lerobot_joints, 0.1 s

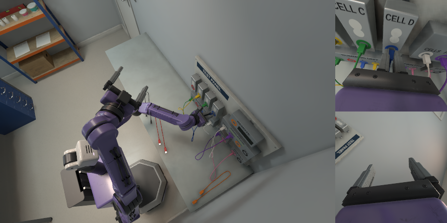R joints 157 1 104 32 89 82 -147, 404 62 785, 71 69 -16, -43 60 67, 94. L joints 106 7 85 63 31 75 47, 740 -7 258, 87 0 -50, 0 -100 0, 15. Torso joints 690. Base. Camera 388 -331 1235, 12 44 -89, 87 -48 -12
{"right_j1.pos": 157.1, "right_j2.pos": 1.3, "right_j3.pos": 104.2, "right_j4.pos": 32.3, "right_j5.pos": 89.3, "right_j6.pos": 81.7, "right_j7.pos": -147.3, "right_grip.pos": 100, "left_j1.pos": 105.6, "left_j2.pos": 7.1, "left_j3.pos": 84.5, "left_j4.pos": 63.3, "left_j5.pos": 31.0, "left_j6.pos": 74.6, "left_j7.pos": 47.0, "left_grip.pos": 16, "t1.pos": 689.8, "forward.pos": 0.0, "left.pos": 0.0, "turn_left.pos": 0.0}

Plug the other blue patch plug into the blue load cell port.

{"right_j1.pos": 156.8, "right_j2.pos": 1.2, "right_j3.pos": 104.2, "right_j4.pos": 31.9, "right_j5.pos": 89.4, "right_j6.pos": 81.5, "right_j7.pos": -147.7, "right_grip.pos": 100, "left_j1.pos": 104.6, "left_j2.pos": 5.5, "left_j3.pos": 84.8, "left_j4.pos": 59.4, "left_j5.pos": 31.0, "left_j6.pos": 72.3, "left_j7.pos": 46.4, "left_grip.pos": 0, "t1.pos": 689.9, "forward.pos": 0.1, "left.pos": 0.0, "turn_left.pos": 0.0}
